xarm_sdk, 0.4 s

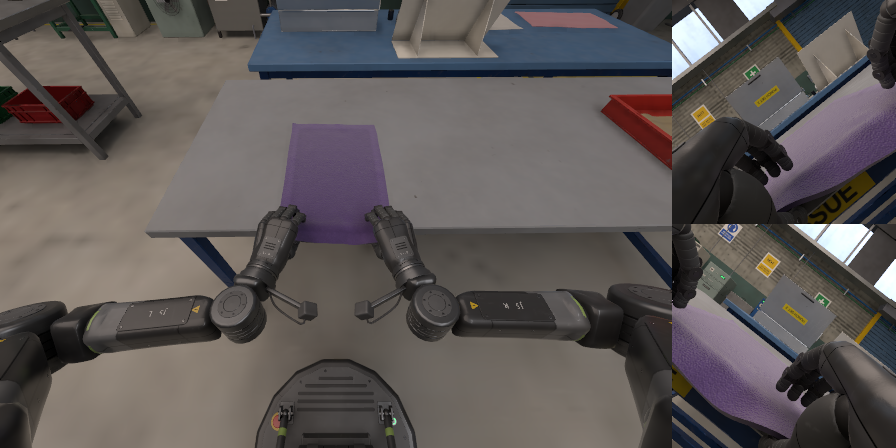R 454 -85 7, 68 16 -71, 69 19 70, 43, tips 15 17 124, 21 76 126, 4 75 125, -13 76 122, -27 78 109. L 452 86 10, 69 -15 -71, -69 19 -70, 37, tips 15 -21 124, 21 -73 125, 4 -75 125, -12 -72 122, -27 -74 109. Base. Head 0 46. Camera 146 0 464, 58 0 -81, 0 -100 0
right.set_servo_cartesian([453.7, -85.3, 6.6, 135.5, 1.4, 104.4])
right.set_gripper_position(385)
right.move_thumb(15.2, 17.2, 124.3)
right.move_index(20.8, 76.3, 125.5)
right.move_middle(4.0, 75.1, 125.3)
right.move_ring(-12.6, 75.6, 121.8)
right.move_little(-27.4, 77.7, 109.1)
left.set_servo_cartesian([451.9, 85.9, 10.3, -135.3, 1.6, -104.0])
left.set_gripper_position(331)
left.move_thumb(15.2, -21.4, 123.9)
left.move_index(20.8, -73.0, 125.4)
left.move_middle(4.0, -74.6, 125.0)
left.move_ring(-12.3, -72.3, 121.7)
left.move_little(-27.5, -74.5, 109.4)
base.move(0.0, 0.0, 0.0)
head.move(-0.1, 45.8)

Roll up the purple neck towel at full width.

right.set_servo_cartesian([448.9, -85.3, 13.9, 135.2, 1.4, 104.3])
right.set_gripper_position(273)
right.move_thumb(15.2, 23.5, 124.3)
right.move_index(20.7, 68.0, 125.5)
right.move_middle(4.0, 68.1, 125.3)
right.move_ring(-12.6, 68.5, 121.8)
right.move_little(-27.5, 70.5, 109.0)
left.set_servo_cartesian([448.5, 86.4, 16.2, -134.9, 1.7, -103.9])
left.set_gripper_position(233)
left.move_thumb(15.3, -27.3, 124.4)
left.move_index(20.7, -66.7, 125.5)
left.move_middle(4.0, -69.8, 125.4)
left.move_ring(-12.3, -67.4, 121.7)
left.move_little(-27.5, -69.4, 109.4)
base.move(-0.2, 0.0, 0.0)
